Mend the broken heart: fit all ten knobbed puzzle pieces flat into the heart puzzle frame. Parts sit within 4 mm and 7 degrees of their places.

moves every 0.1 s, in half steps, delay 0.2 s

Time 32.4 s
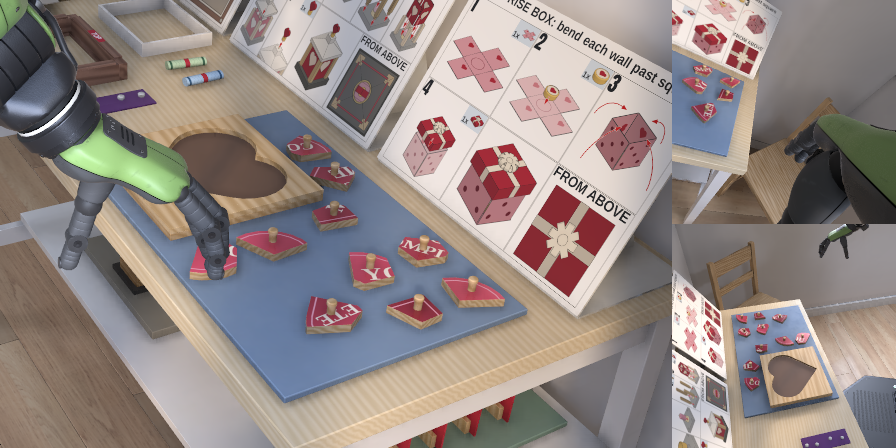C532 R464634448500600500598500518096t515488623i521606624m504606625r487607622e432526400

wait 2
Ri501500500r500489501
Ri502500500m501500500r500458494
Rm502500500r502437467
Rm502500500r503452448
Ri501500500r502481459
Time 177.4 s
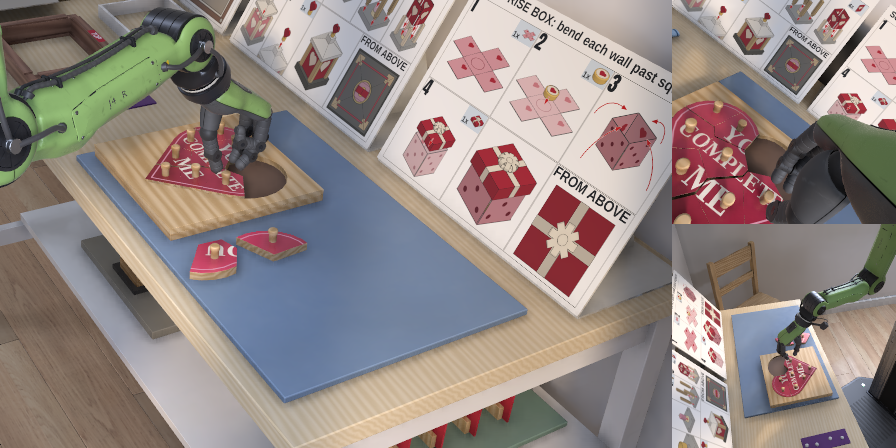C532 R478677567495600501579503561019t515529625i524564626m507563625r490541563e421632487

R544482414498528496500
R540482423498526496500r500500501
R533486435500524497500
R529488449498520499500
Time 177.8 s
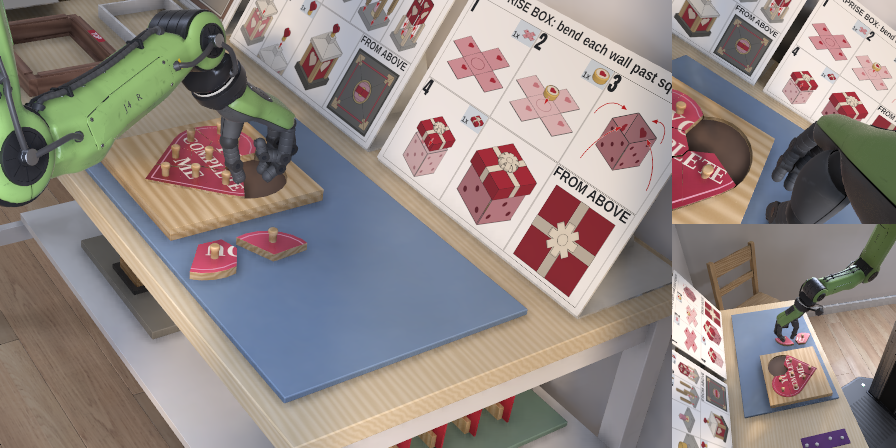C532 R487672549498600501590501544020t515529625i524565626m507564625r490540566e429627472

R522492462498514499500
R515494472498510499500
R509496484498506499500
hold
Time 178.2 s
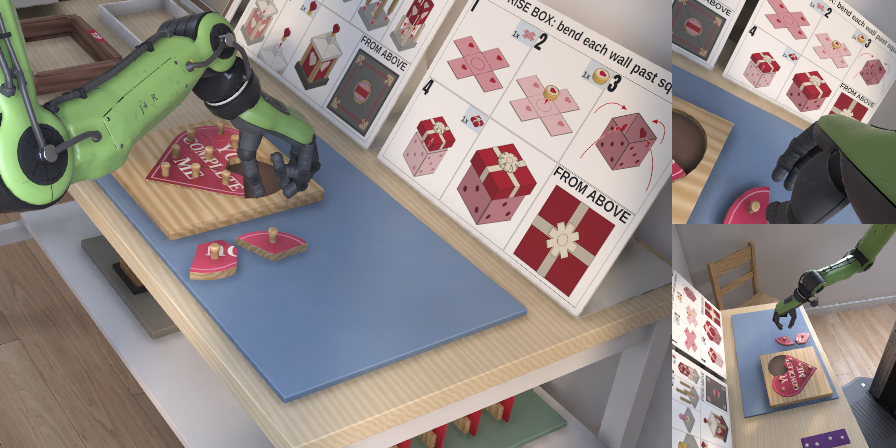C532 R492670539500600500595500532020t515529625i524565626m507564625r490540566e434623465

hold
hold
R498506503496484495500
R495514507492464487500
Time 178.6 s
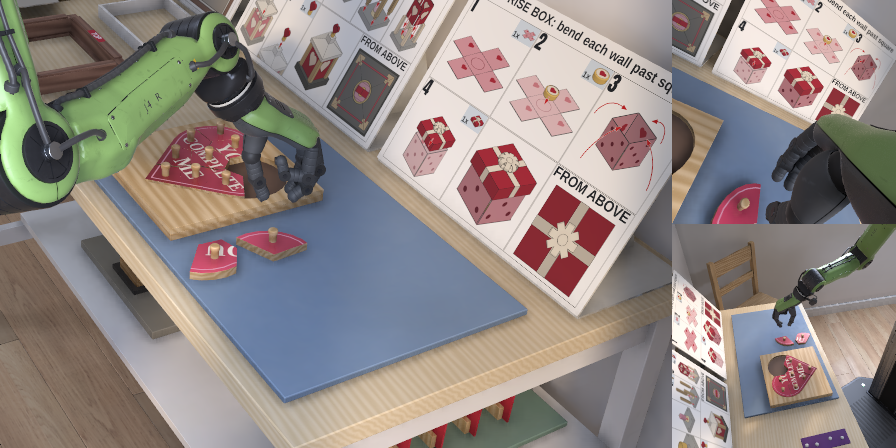C532 R493670538500600500595500530020t515529625i524565626m507564625r490540566e434622464

R493526510485442480500
R491534513480430473500
R490538515476426468500
R488540514477430467500
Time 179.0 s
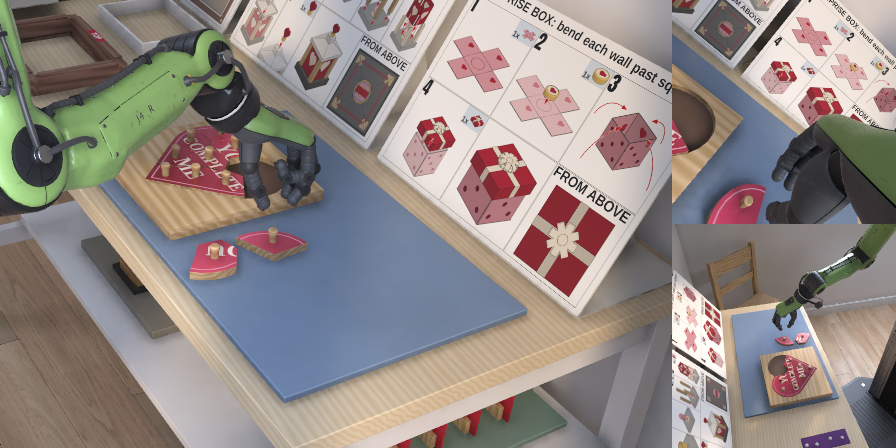C532 R492675540515599493577493563020t515529625i524565626m507564625r490540566e431623463

R490540510479442471500
R491540506481454475500t500502500i500497500m499499500
R493534503487468481500t500506499i499496499m499498499r500500499
R496530502489478487500t500501500i500497500m500499500r499500500
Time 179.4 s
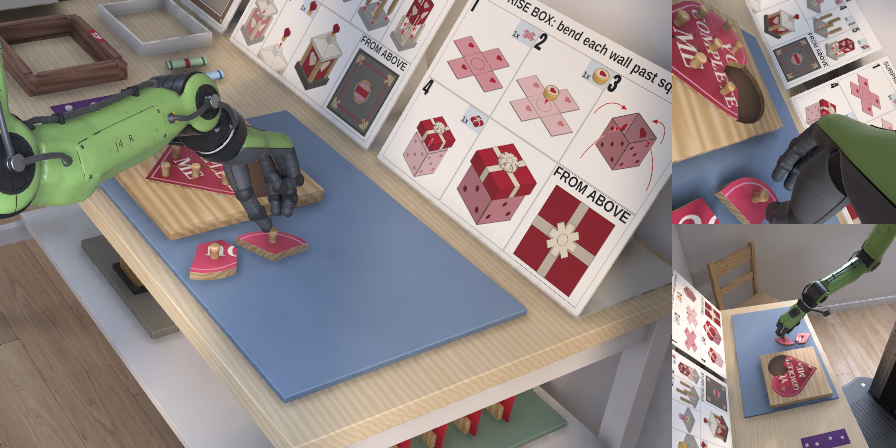C532 R491683542540591489542493590019t515530625i524564626m507564625r490540566e425625464

R497518500495490494500t499500500i500499500m500499500r500500501
Rt500499500r500500501
R500500500500500500500
hold
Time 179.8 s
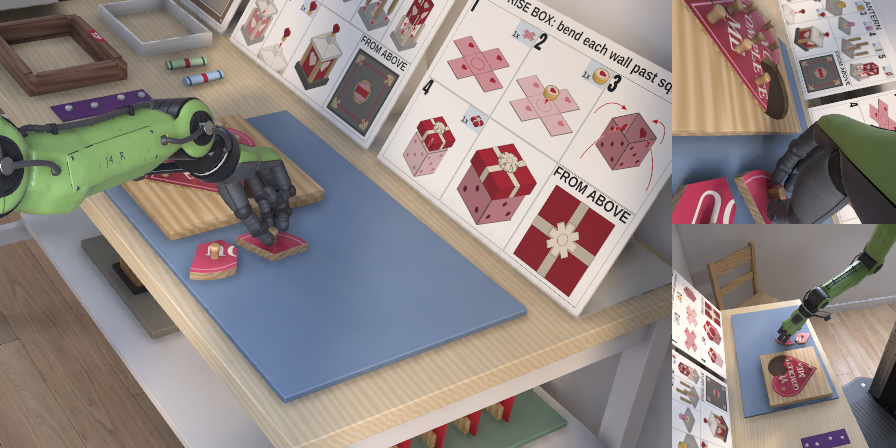C532 R491687542546588489532495594015t515532624i524561626m506562625r490540566e423626465

R500498500t500504500i500494499m500496500
Rm500495500
Rt500504500i500494500m500495500
Rt500504500i500496500m500495500
Rt500499500i500501500m500495500
Rt500503499i499498499m500499499r500500499
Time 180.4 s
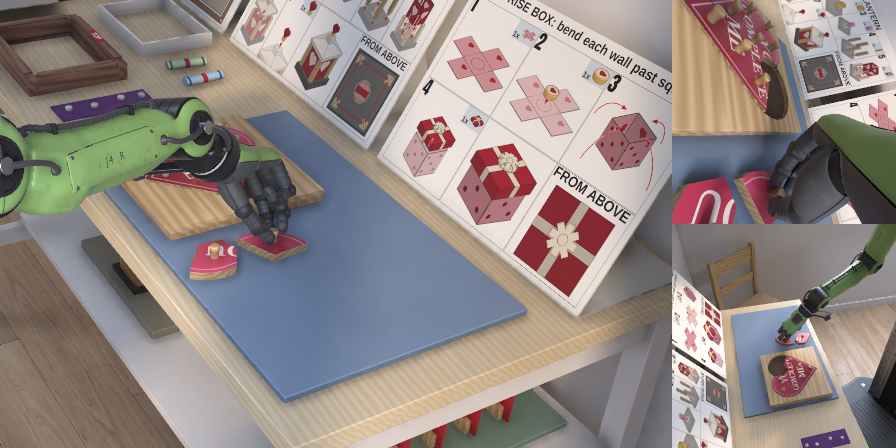C532 R491686542546588489533495594006t515535625i524556626m506557625r490540566e423626465

R500500500502502501500t501505498r500500497
R503500500506514509500t501507498i500497499m500500499
R503498500512530521500m500498499r500500497
R506496499520548531500t500504499r500501497
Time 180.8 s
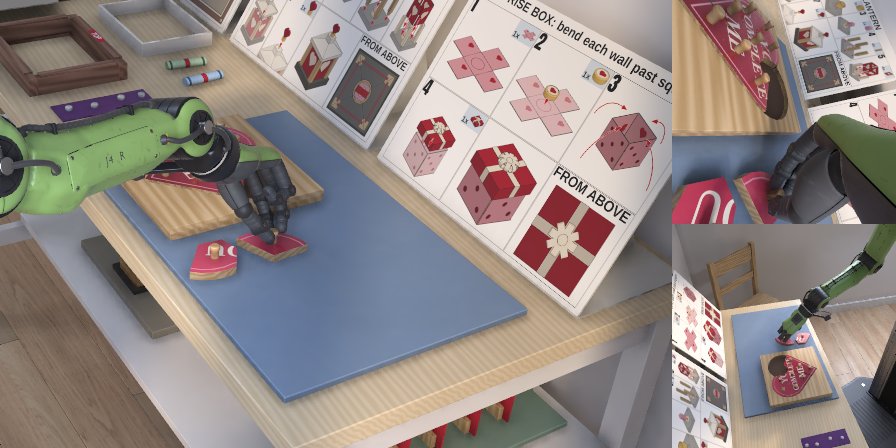C532 R491686542545589489534494594005t515536624i524555625m506557625r490540564e424626465

R507496500523560536500m500497499
R508496499527568538500
R508498499527574538500
R508498499523576536500
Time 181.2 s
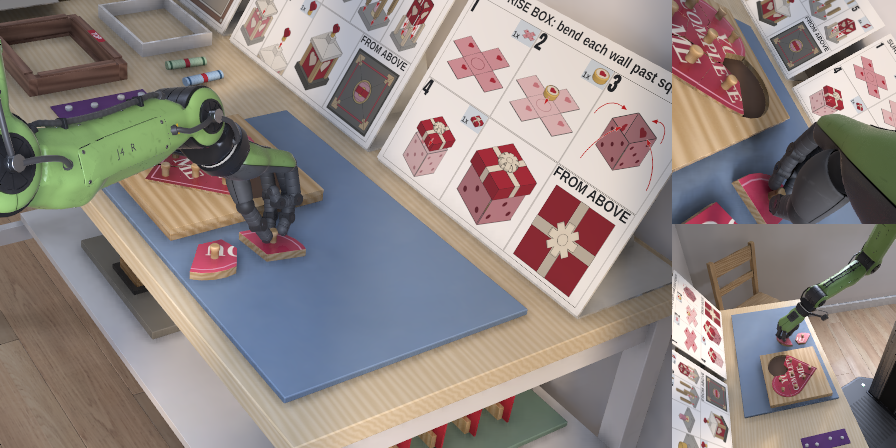C532 R491686542520598491567493574004t515536624i524554625m506557625r490541561e427626468

R507500497520578534500
R507500497517582532500
R507500497512584531500
R505500496506584529500
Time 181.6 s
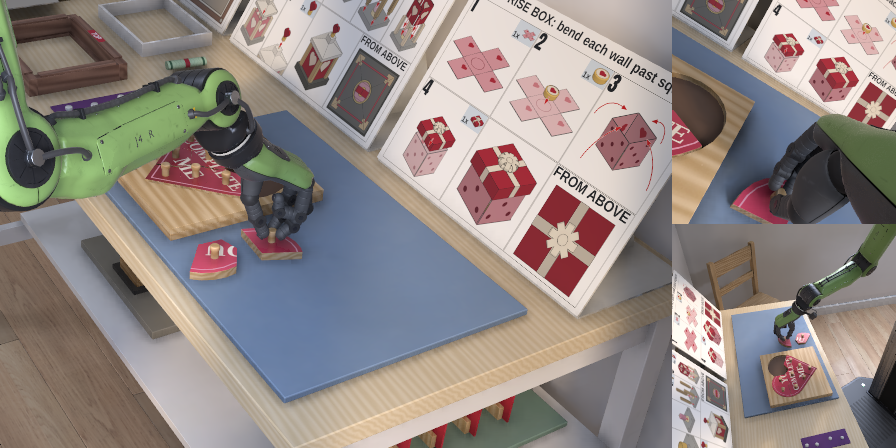C532 R491686542493600504596506527004t514536624i524554625m506557625r490541561e430627473

R504500498502584526500t502505499i499499500
R504500498497584525500
R504500498493584524500
R501500498489582519500
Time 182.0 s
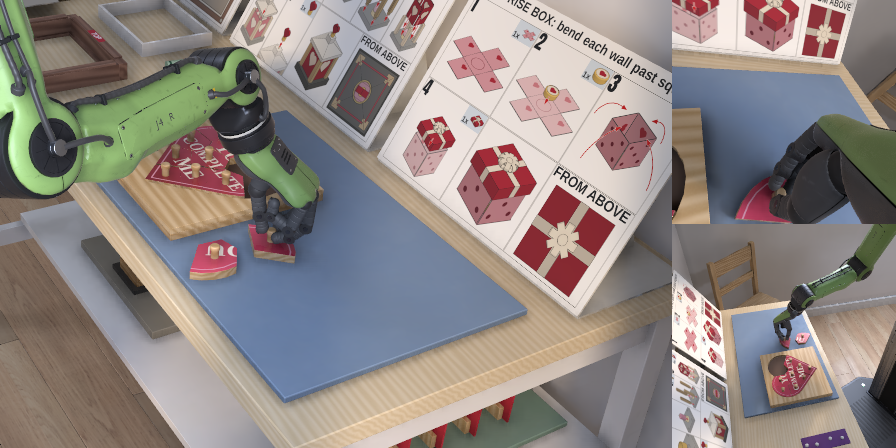C532 R492686542479596519588527462004t515536624i524554625m506556625r490541561e434628483

R500500500486578517500
R501500498485568514500
R502500501486558510500
R501498498487546505500
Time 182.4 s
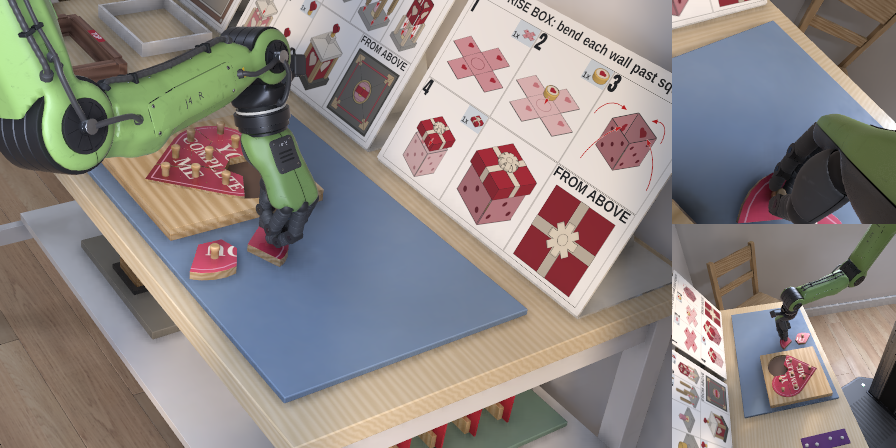C532 R492686542478595523555531422004t515536624i523553625m506557625r490541561e440627496

R501498498490532503500t501504499m500498499
R501500498494516501500t500501500m500499500
Rt499499500i500501500m500501500
R500500500500496500500t500498500i500502500m500502500
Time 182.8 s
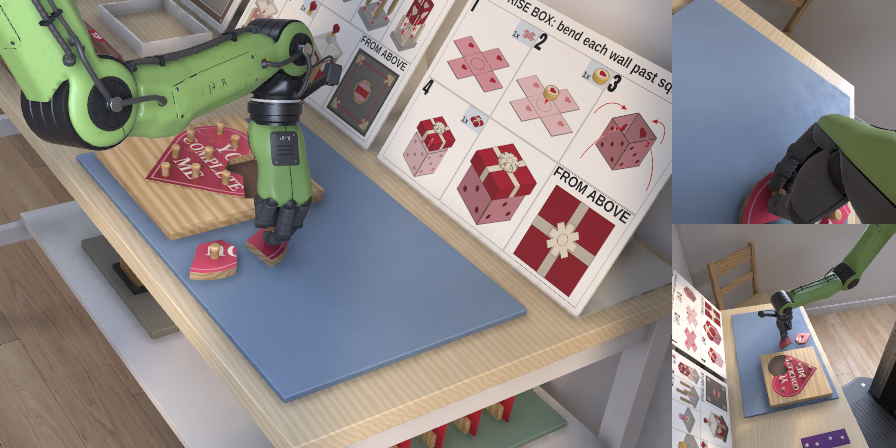C532 R492686542482596521528526407005t516536625i523554625m506557626r490541561e443626502

R500500500503490500500t500497500i500504500m500504500
R500500500508472496500t500496500i500504500m500504500
R501500498515452493500t500498500i500505500r500500501
R500500497517428490500r500499503
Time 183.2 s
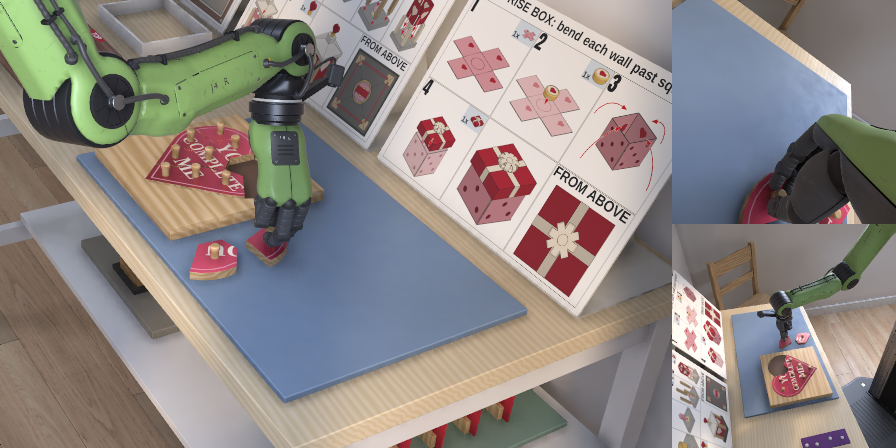C532 R492686542481596521532527409010t515533625i523557625m506560626r490541561e442626500

R498500499517408483500r500499504
R497500500516398477500i500502501
R496500502510394473500r500500502
R495500504505394469500i500501500
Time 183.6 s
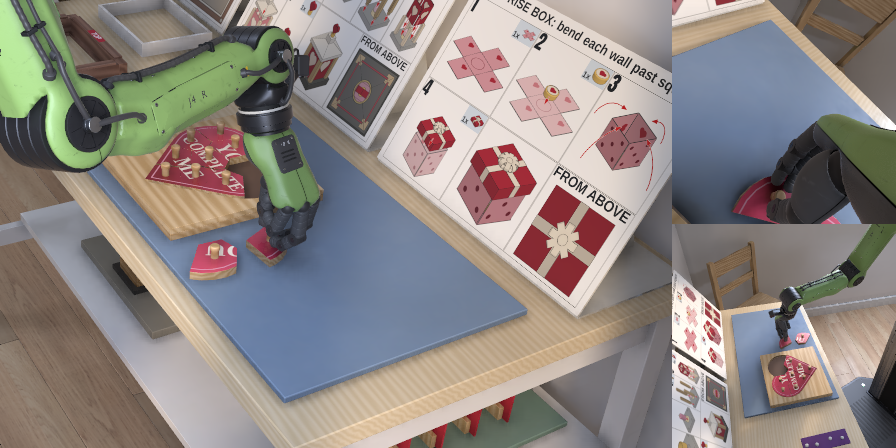C532 R492686542477595521577530444015t515531625i523561625m506562626r490540564e436628485

R495500504497398466500
R495500504491410467500
R495500504489422470500
R495500504488438475500
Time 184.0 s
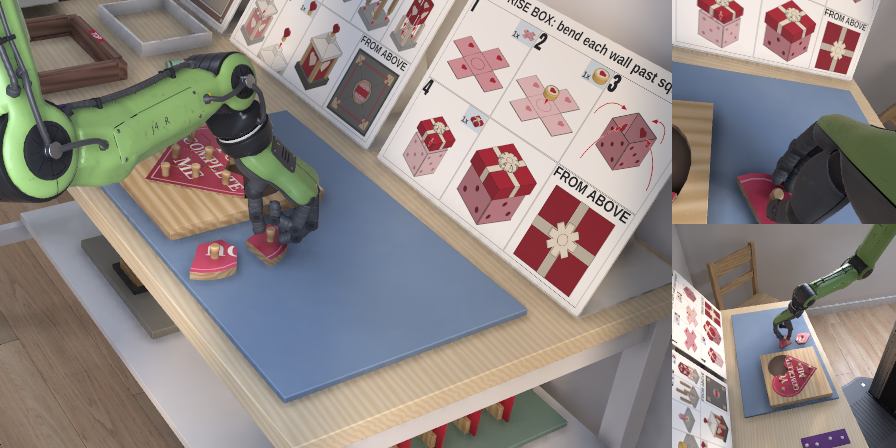C532 R492686542490599506598508521016t515531625i523562625m506562626r490540566e430626472

R496502502488452479500
R497500500494474488500
hold
R499500502
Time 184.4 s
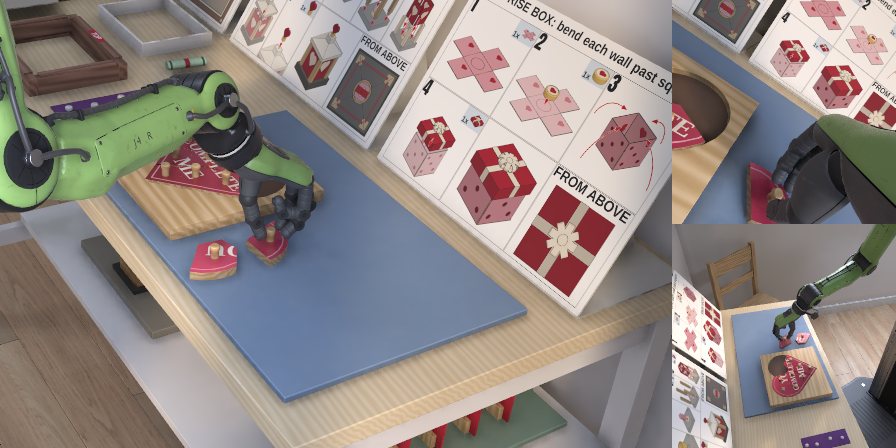C532 R492686542504600497585498552016t515531625i523562625m506562626r490540566e428626469

R500500503500500500500
hold
R500500500
R498500499500498500500
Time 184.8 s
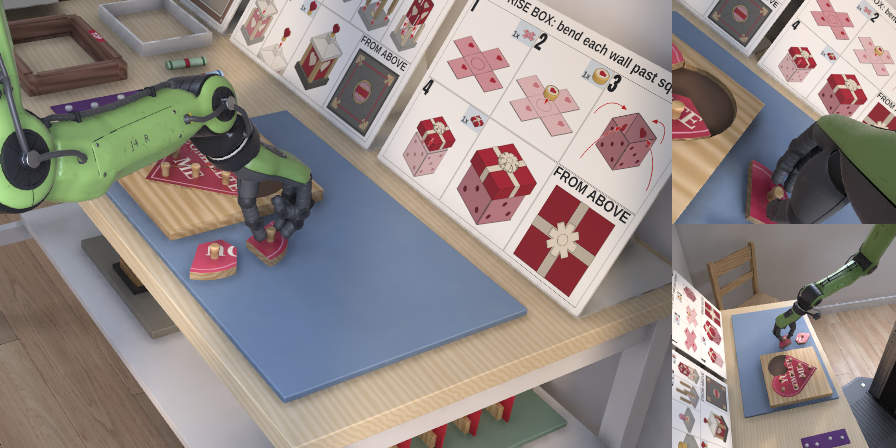C532 R492686542505600497584497553016t515531625i523562625m506562626r490540566e428626469

R497500500496490495500
R496500502494480491500
R495502504493478490500
R493502503493480490500t500505500i500496500m500495500
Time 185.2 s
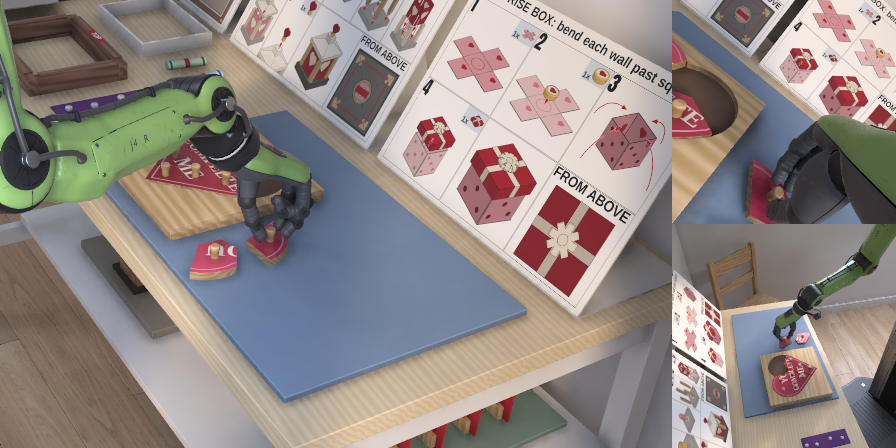C532 R492686542508600496582496558016t515531625i523562625m506562626r490540566e428626468

R496500502495488494500t500506500m500494500
R497500500t499506500i500495500m500494500
Rt499506500i500495500m500494500
R500500500500500500500t500501499i500497500m500499499
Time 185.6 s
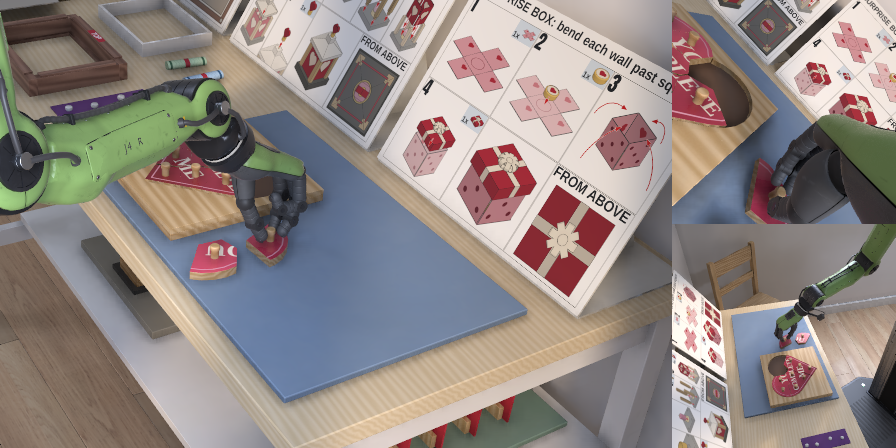C532 R491686542514599493574495567007t516536625i523559625m506557626r490540566e427626468

Rt501506498i500499499m500497498r500500499
R500502500502502501500r500500497
R501500498505514506500
R501498498510530514500r500500497
